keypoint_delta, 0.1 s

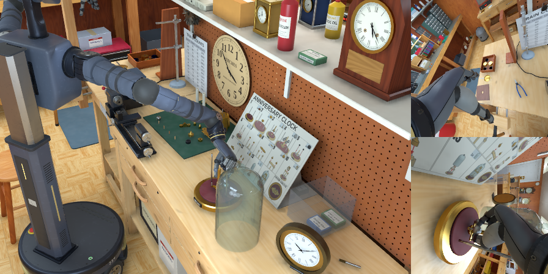R 63 1034 1333, -34 79 -51, 87 5 -50, 9, tips 16 29 124, 16 62 125, 7 45 63, -10 43 56, -22 42 51. L -581 654 2196, 0 100 0, -48 0 -88, 96, tips 15 12 123, 21 -106 124, 4 -106 125, -13 -107 122, -28 -104 102. Base. Camera 1111, 0 54 84, 100 0 0

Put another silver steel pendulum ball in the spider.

R499503500508501495492500505t501514496i501488496m500500500r500500500l501499500 L500500500 B500500500
